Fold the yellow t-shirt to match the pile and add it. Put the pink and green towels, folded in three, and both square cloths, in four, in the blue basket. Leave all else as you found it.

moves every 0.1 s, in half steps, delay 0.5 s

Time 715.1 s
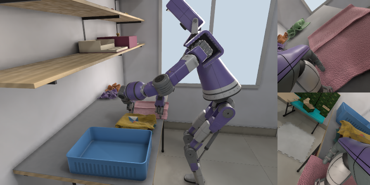C518 R535632538500600500471500404025t515519624i515574625m506543574r490540566e570587630 L482632547500600500478500402025t515481624i515426625m506457574r490460566e530562484

R501500504i501493498m500500497 L501500504t500492498i501508498m500500497r500500497
R500500506t501510498i501492498m500500497r500500497 L502502505t500490498i501509498m500500497r500500497
R500500506t501511497i501491497m500500497 L502502507t501489497i502510497m500500497
R500500506t501511497i501490497m500500497r500501497 L502502507t501488496i502511496m500500497r500499498
R501500504t501512496i502488496m500500497 L500502506t501487496i502511496r500499498
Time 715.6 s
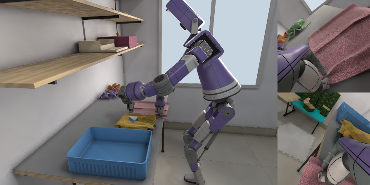C518 R535633539500600500471500404000t516537621i517556622m507543570r490540562e570587631 L482633548500600500478500402000t517463621i517444622m506457569r490460562e530562485

R501500504m500501498r500501498 L500502506m500499498
R502502505t501513495m500501498r500501499 L502502505i501512496r500499499
R502502505t501514495i502487495m500501499 L502504505t501486495i502513495
Rr500501499 L501504504t501486495m500499499r499498499
Lt501485495
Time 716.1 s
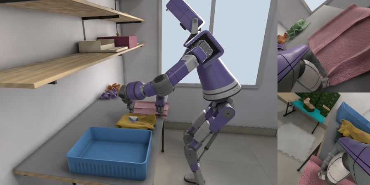C518 R535633541500600500471500404000t516539622i516556623m507543565r490541558e571587632 L482632550500600500478500402000t517462622i517445623m506457565r490459558e529562485

R499502502 Li502513495
hold
Li502514494
hold
Lt501484494
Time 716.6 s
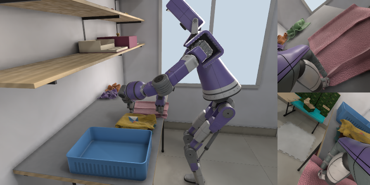C518 R535632541500600500471500404000t516539622i517555623m507545563r490543556e571587633 L482632550500600500478500402000t517462623i517445624m506455562r489457556e529563486

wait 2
R499494504 L501498504
R500488506 L502492507
R500482506500498500500 L501484509500502500500e495488496
R500478506 L502480507
R500474506 L501478509
R501474509 L503478510
R502474511 L502474513
R503474514 L503472516
R504472518 L504470518
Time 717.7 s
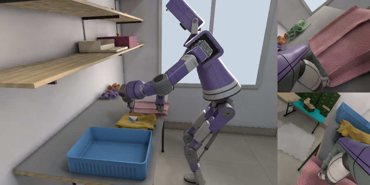C518 R535630543500600500472500404000t516539623i517555623m507545563r490543556e570586634 L483630552500600500477500403000t516461623i516445624m506455562r489457556e528561485

R503470520 L505470521
R505472523 L505472523
R506474525 L506474525
R505476527503500499500 L505476527503500499500
R505480527 L505480527
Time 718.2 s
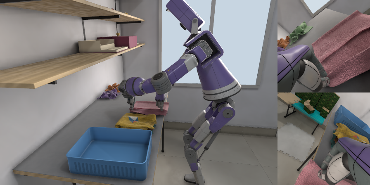C518 R536623546500600500472500404000t516539623i517555623m507545563r490543556e569584638 L484623555500600500477500403000t516461623i516445624m506455562r489457556e527559485

R506480530503500499500 L506480530504500499500
R508482532504500499500 L508482532
R506486532504500499500 L507486534504500499500
R506492532 L507492534e492496516
R507496534503500497500 L507496534503500499500
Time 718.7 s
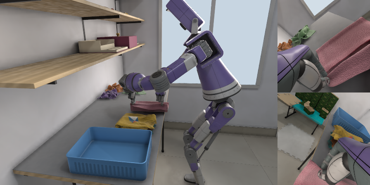C518 R537616553500600501471501404000t516539623i517555623m507545563r490543556e569581644 L485616562500600501477501403000t516461623i516445624m506455562r489457556e525557487

R508500537 L507500534503500499500
R508504537504500499500 L507504534504500499500
R506504536504500499500 L508504537
R506504536 L508504537
R506506536503500499500 L508506537503500499500
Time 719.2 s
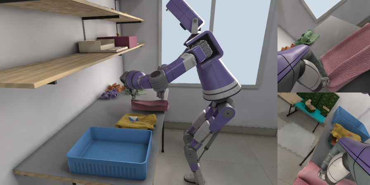C518 R539612561501600503471503404000t516539623i517555623m507545563r490543556e572578651 L487612571501600504477504403000t516461623i516445624m506455562r489457556e524557491

R508510532503500499500 L508510532504500499500
R506514530503500499500 L506512530504500499500
R506518530504500499500 L505518527i503515494
R506520530505500498500t501515495 L506520530503500499500
R506522525 L506522525504500499500
